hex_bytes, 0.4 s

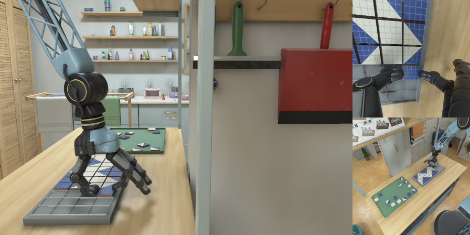R -187 336 746, 14 99 0, 99 -14 2, 32, tips 0 -29 158, 30 109 169, 0 26 160, -30 109 169. Camera 364, 0 18 98, 100 0 0

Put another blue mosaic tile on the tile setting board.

800800800810801800CD08007E880A800800800800836815800800800
